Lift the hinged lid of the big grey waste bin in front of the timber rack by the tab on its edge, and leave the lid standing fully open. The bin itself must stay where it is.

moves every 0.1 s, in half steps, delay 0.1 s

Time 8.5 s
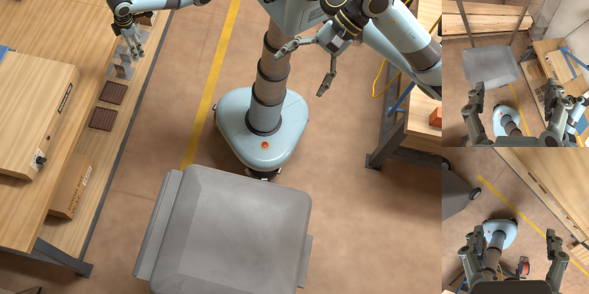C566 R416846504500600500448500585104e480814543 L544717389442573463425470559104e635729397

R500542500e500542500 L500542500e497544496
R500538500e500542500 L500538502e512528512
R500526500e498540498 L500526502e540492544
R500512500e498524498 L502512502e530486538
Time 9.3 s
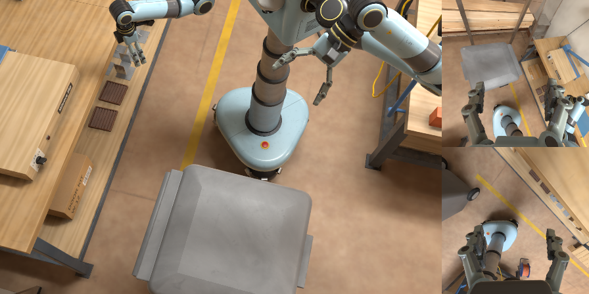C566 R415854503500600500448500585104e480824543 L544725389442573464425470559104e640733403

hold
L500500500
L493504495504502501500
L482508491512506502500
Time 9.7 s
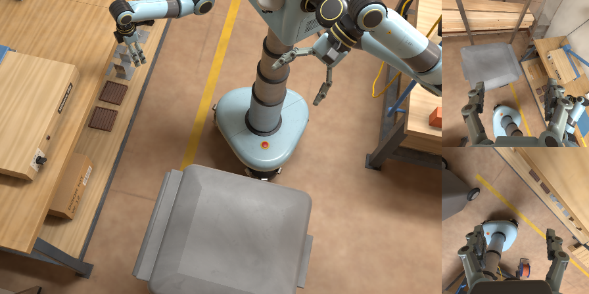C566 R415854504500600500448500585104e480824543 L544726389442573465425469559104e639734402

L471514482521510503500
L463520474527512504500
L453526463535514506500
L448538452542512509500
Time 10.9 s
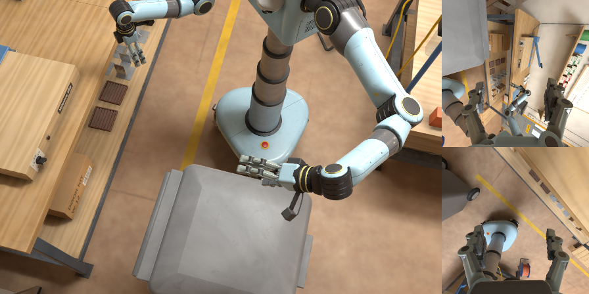C566 R415854503500600500448500585104e480824543 L522778342417549527449414496104e620764388

L586722397537448502500
L618726414530446495500
L643722434522446488500
L659708458517448483500
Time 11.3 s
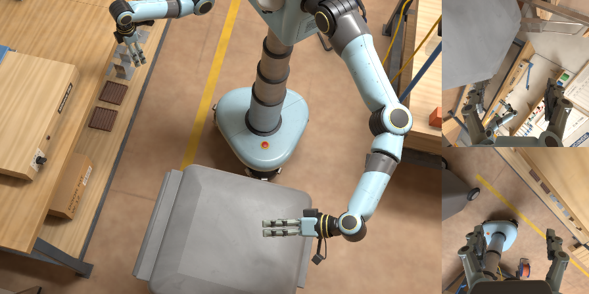C566 R415854503500600500448500585104e480824543 L545826323411545505457420457104e622780393

L667682479513452480500
L661652496509460478500
L645620507507466479500
L617590511505474481500
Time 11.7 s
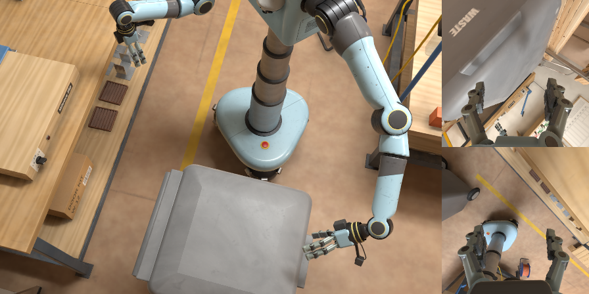C566 R415854503500600500448500585104e480824543 L579860321419557483464430438104e628788400

L585558510504482485500
L545530505
L514510502
L500500500
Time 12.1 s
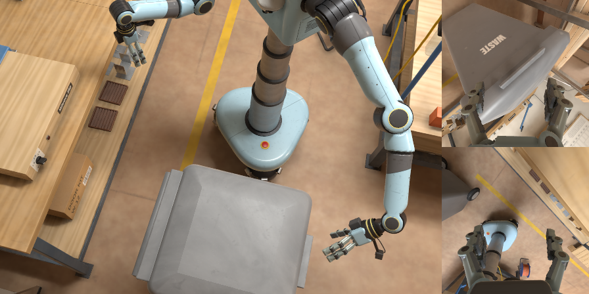C566 R415854504500600500448500585104e480824543 L591868323424562478465433434104e629791403

hold
hold
hold
L484506499498498500487
L467514499496498503500
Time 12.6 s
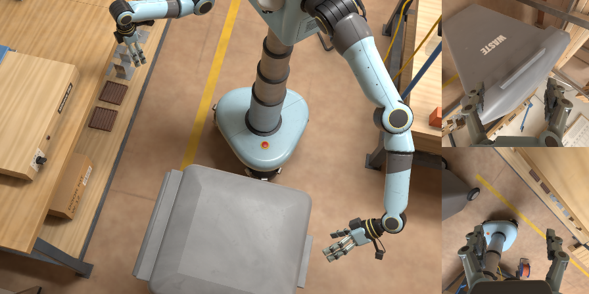C566 R415854503500600500448500585104e480824543 L591868323425562478464433435104e629790403

L455518499497498505500
L453520498497498505500
L455520497497498505500
L459522497497498505500
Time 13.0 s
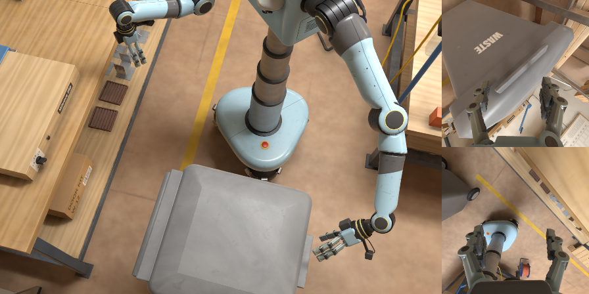C566 R415854503500600500448500585104e480824543 L581872322423559475467431436091e625796404

L463520494
L469518495
L477516494
L481510495
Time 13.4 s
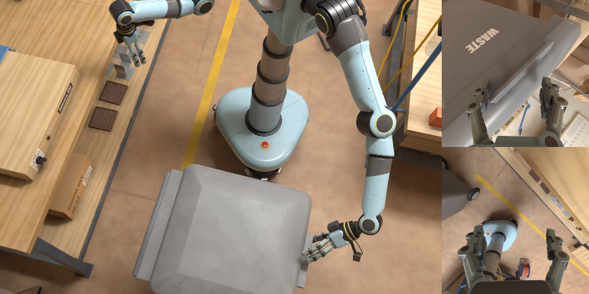C566 R415854503500600500448500585104e480824543 L574876321422557474469429437091e617801403

L488496498500504498500
L488480500497512496500
L486462502495518497500
L485448505495522495475
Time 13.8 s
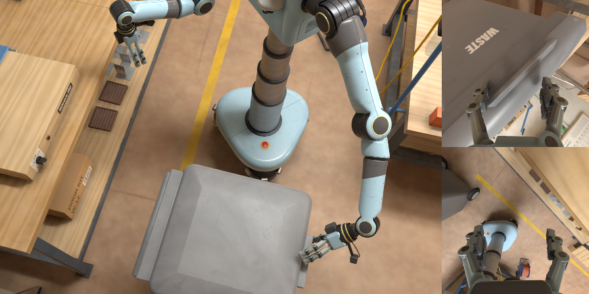C566 R416854503500600500448500585104e480824543 L572875321423559478463430440092e617800401

R500500502 L487438504494526491500
L485430505494530489500
L481424505496532488500
L476422504496534488500
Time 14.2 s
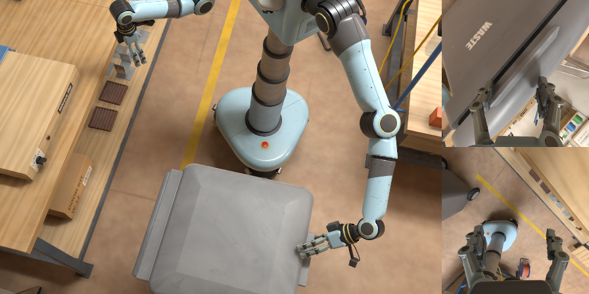C566 R416854504500600500448500585104e480824543 L571863322424565492446431452069e622790398

L475420506496534487500
L473416508495534485500
L469410511495534485500
L467408511495532485500
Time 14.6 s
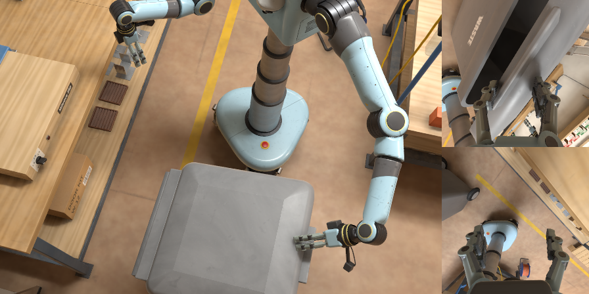C566 R416854504500600500448500585104e480824543 L567846323432573507429437470068e622780393

L464404514495530483500
R498500502 L460400515493528483500
L458398517491526483500
L456398517492522485500
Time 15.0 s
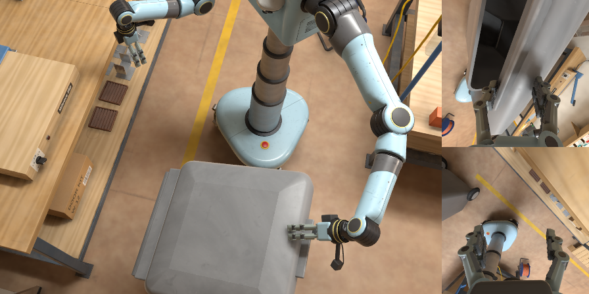C566 R415854504500600500448500585104e480824543 L559827326445582517416446490067e620771390

L454402518490516487500
L454408516488512490500
L458420517489508494500
L466434514491504495500
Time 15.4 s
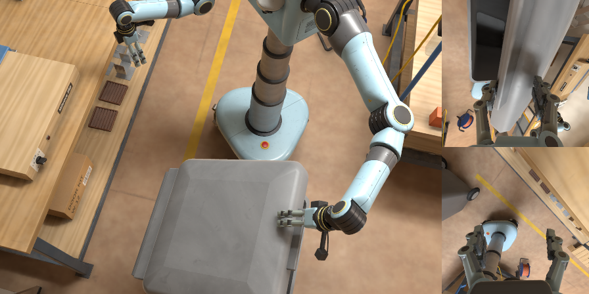C566 R415854504500600500448500585104e480824543 L550807329455588515411454504067e617769388

L481462509493502497500
hold
L500496502
hold
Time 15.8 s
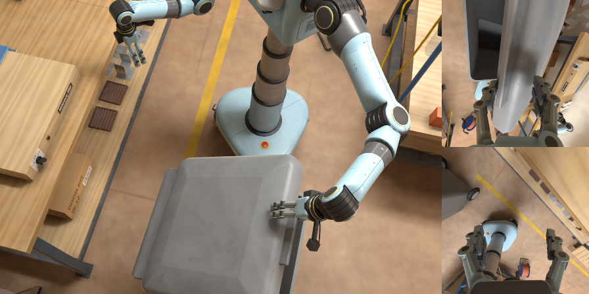C566 R415854504500600500448500585104e480824543 L546801331457589512411456507067e616769387

R500500500
L498494502500500500486
L485474507494500499500
L467448511488500498500
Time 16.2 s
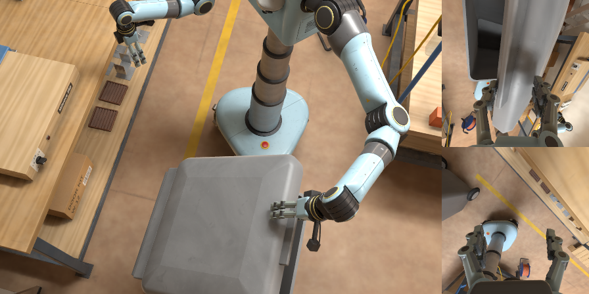C566 R416854503500600500448500585104e480824543 L546800331456589512411455507064e615768387

L450428518482500499500
L438418520478500502500
L431414523474498504500
L425414524471498507500
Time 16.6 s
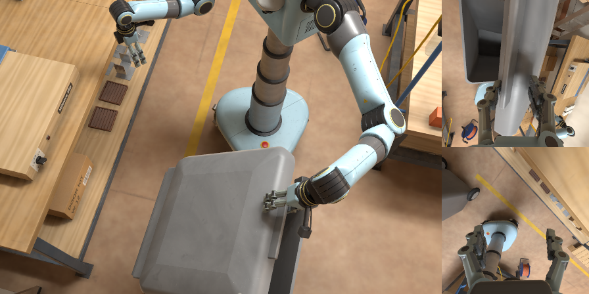C566 R415854503500600500448500585104e480824543 L535785334456590498411457513053e609771385

L421418525469498509500
L417422526467500509500
L413426526465502512500
L409428527464502514500
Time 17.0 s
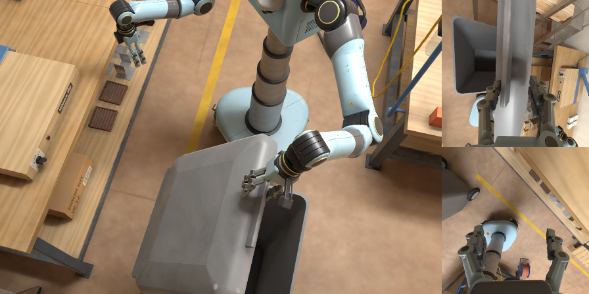C566 R416854503499600500448500585104e480824543 L519768339451584477413455523054e592776383

L405434526463504512500
L401438526463506512500
L397442527465508510500
L395448527467508507500
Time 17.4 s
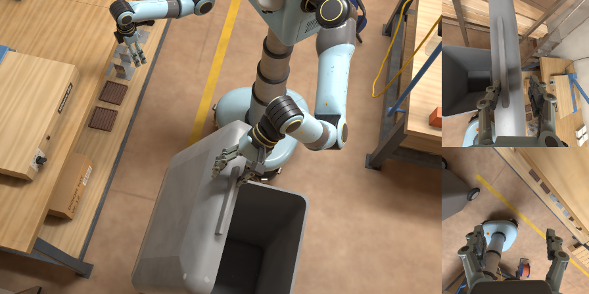C566 R415854504500600500448500585104e480824543 L500754344443570458418456537054e567781386

L393454528470508505500
L393460528474508502500
L391464528475508498500
L391470530477508496500
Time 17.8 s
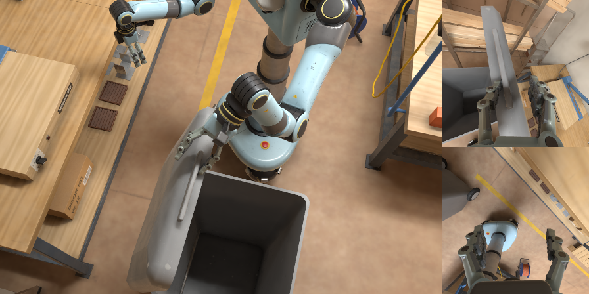C566 R415854503500600500448500585104e480824543 L478744349439559448422463550053e540781398

L389476530479508493500
L391480530481506493500
L389486530480506491500
L389492530480508491500
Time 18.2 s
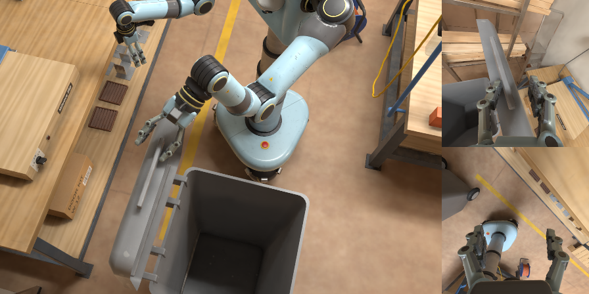C566 R415854504500600500448500585104e480824543 L455739355439554442422475558053e521776412

L390498532482508491500
L392502532485506492500
L394506532485508492500
L398512531485510492500
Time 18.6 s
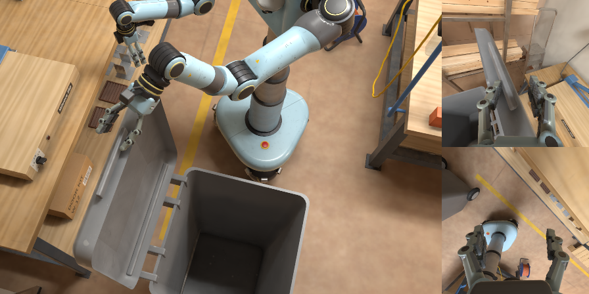C566 R415854504500600500448500585104e480824543 L431739361441552438424487563053e510767424

L408516529485510492500
L419518525487510494500
L431520523489510496500
L444518519491510497500
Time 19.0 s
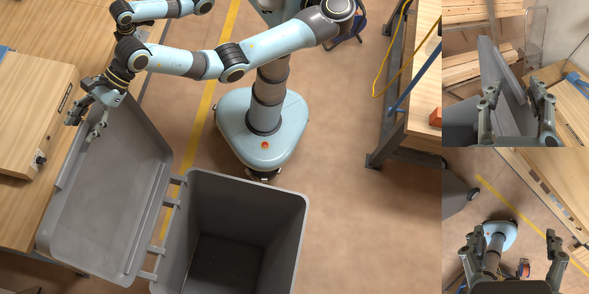C566 R415854504500600500448500585104e480824543 L412742367440549437427498569053e506758431

L456516515491508497500
L465512510494508499500
L475510508496506499500
L485506505498504500500
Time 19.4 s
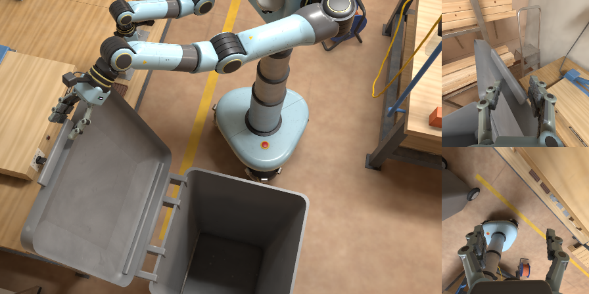C566 R415854504500600500448500585104e480824543 L403745370437547438431503572053e504753433

L488506504498504500500
L490504504
L490502504498502500500
L490502504498502500500
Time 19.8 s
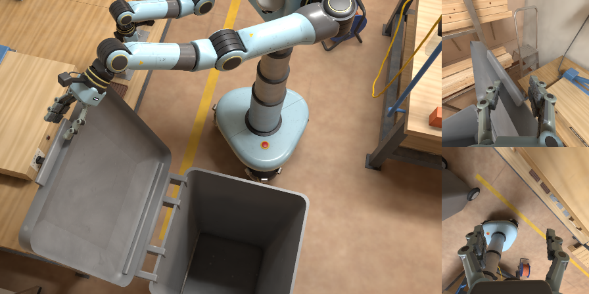C566 R415854503500600500448500585104e480824543 L400746370436546438432504574053e504751433

hold
hold
hold
hold
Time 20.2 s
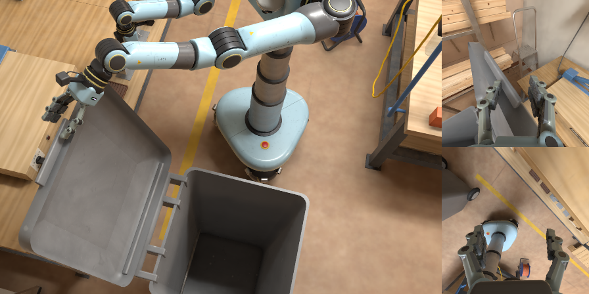C566 R415854504500600500448500585104e480824543 L399746371435545439433505574053e504750433

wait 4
L505476507
L510454513502500500540
L523434515504498501540
L540426508509494505540
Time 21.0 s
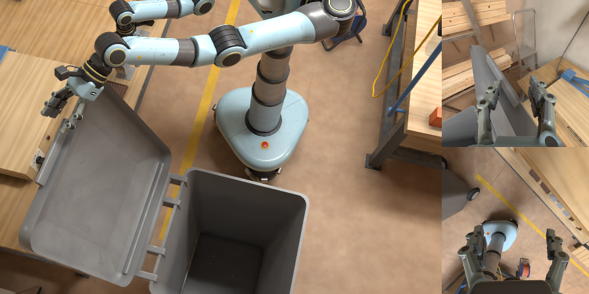C566 R415854504500600500448500585104e480824543 L401738372436546439433504574063e504747434

L560428492511490506540
L578434479513490506529
L589446471515490508500
L594454466515488508500
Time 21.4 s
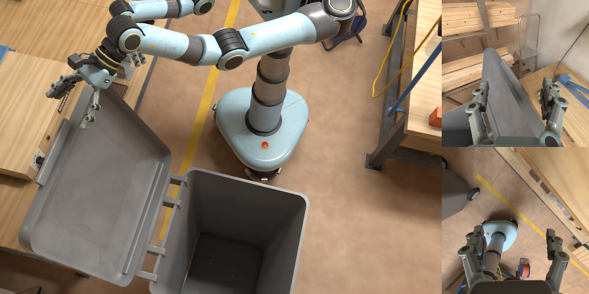C566 R415854504500600500448500585104e480824543 L417724369437549439428493569096e506749429

L590462467513490506500
L582468470511490504500
L568476473509492503500
L553482479508494501500
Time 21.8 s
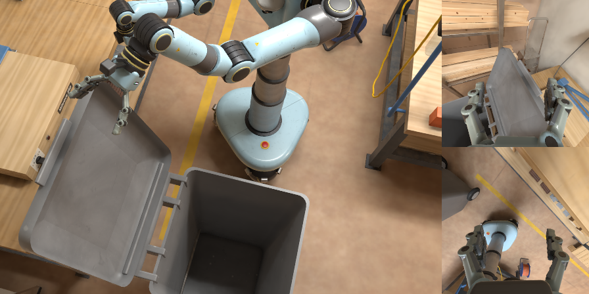C566 R415854504500600500448500585104e480824543 L434717363439551439424485563104e510752422

L529490489
L510496496
hold
hold
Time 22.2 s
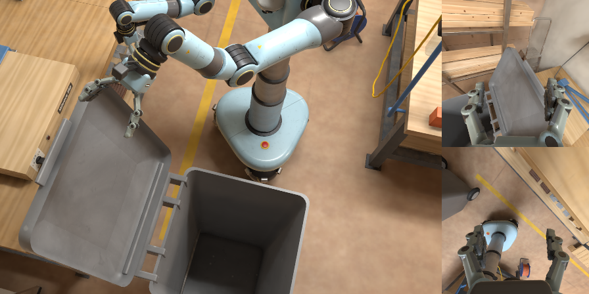C566 R415854504500600500448500585104e480824543 L437716361440552440423483562104e511751420

L502498500
hold
hold
hold
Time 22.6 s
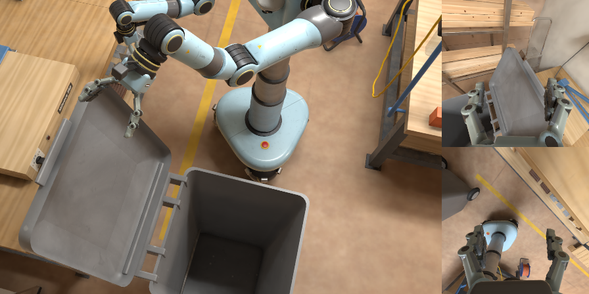C566 R415854504500600500448500585104e480824543 L438716361440552440423484562104e511751420

hold
hold
hold
hold
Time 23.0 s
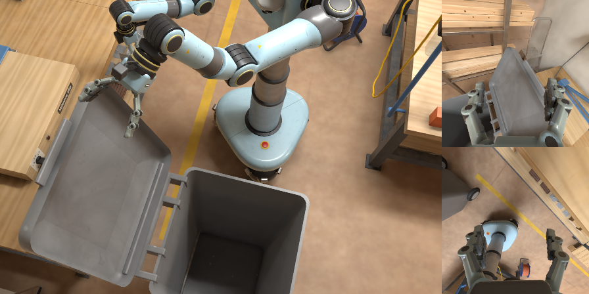C566 R415854504500600500448500585104e480824543 L437716361440552440423484562104e511751420

hold
hold
hold
hold
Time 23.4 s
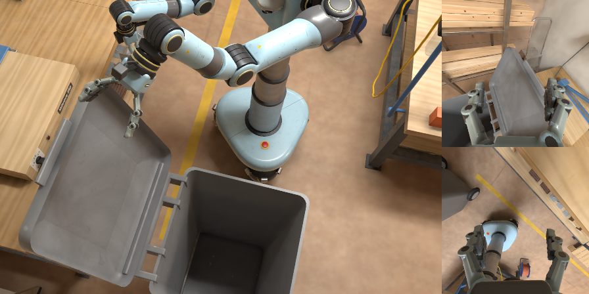C566 R415854504500600500448500585104e480824543 L437716361440552440423484562104e511751420

done
